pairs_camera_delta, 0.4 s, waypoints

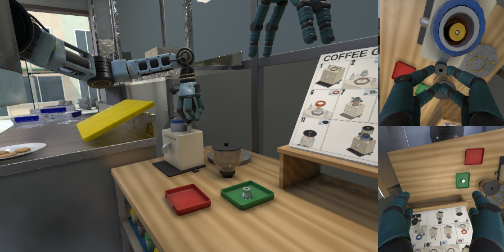R 171 -147 379, 6 98 18, -36 -15 92, 112, tips 19 -66 131, 19 66 131, -19 66 131, -19 -66 131. L 13 -29 803, 12 98 13, 62 -18 77, 19, tips 18 17 130, 19 -18 131, -19 -5 127, -19 6 127. Base. Camera 324, -6 -98 -18

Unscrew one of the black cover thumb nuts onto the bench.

R: position x=+0 y=+0 z=+0 rotation rx=+0.0 ry=+0.0 rz=-0.1 | L: position x=+3 y=-4 z=+16 rotation rx=-3.2 ry=-54.3 rz=-10.1 grip=-15 thumb thumb_x=+0 thumb_y=-15 thumb_z=-6 index index_x=+0 index_y=+24 index_z=-11 middle middle_x=+0 middle_y=+12 middle_z=-6 ring ring_x=+0 ring_y=-12 ring_z=-6 | base forward=+0 left=+0 turn_left=+0.0
